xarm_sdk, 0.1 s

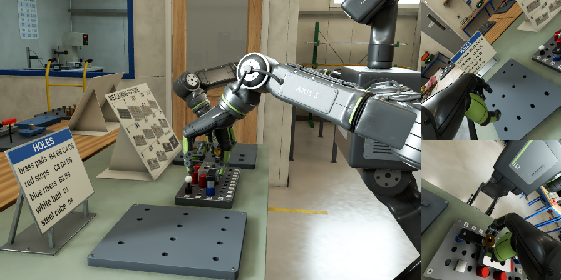R 451 -56 85, 1 -1 -100, -99 14 -1, 24, tips 14 27 124, 24 66 125, 6 67 125, -10 40 60, -21 40 54. L 423 385 156, 0 0 -100, -99 17 0, 28, tips 15 -17 124, 15 -77 125, 6 -43 75, -10 -40 66, -22 -39 60. Base. Camera 296 1172 399, 14 -96 -22, -99 -15 2
right.set_servo_cartesian([451.0, -55.7, 85.0, -179.6, -0.4, -98.2])
right.set_gripper_position(213)
right.move_thumb(14.4, 27.0, 124.4)
right.move_index(24.3, 65.7, 125.3)
right.move_middle(5.7, 66.6, 124.8)
right.move_ring(-9.7, 39.8, 59.6)
right.move_little(-20.9, 39.7, 53.9)
left.set_servo_cartesian([422.9, 385.3, 156.3, -180.0, 0.1, -99.9])
left.set_gripper_position(249)
left.move_thumb(15.1, -17.0, 124.4)
left.move_index(15.4, -76.9, 125.2)
left.move_middle(6.2, -43.4, 74.5)
left.move_ring(-9.6, -40.3, 65.7)
left.move_little(-21.6, -39.3, 59.5)
base.move(0.0, 0.0, 0.0)

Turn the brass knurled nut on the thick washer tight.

right.set_servo_cartesian([450.3, -56.2, 86.0, -179.5, 0.1, -127.1])
right.set_gripper_position(85)
right.move_thumb(16.6, 42.0, 120.6)
right.move_index(22.8, 58.1, 123.3)
right.move_middle(5.6, 61.5, 123.2)
right.move_ring(-9.7, 40.8, 57.0)
right.move_little(-20.7, 39.7, 52.9)
left.set_servo_cartesian([422.8, 385.4, 156.0, -180.0, 0.2, -99.9])
left.move_thumb(15.1, -16.6, 124.3)
left.move_index(15.5, -77.8, 124.8)
left.move_middle(6.2, -43.4, 74.6)
left.move_ring(-9.7, -40.2, 65.7)
left.move_little(-21.4, -39.4, 59.5)
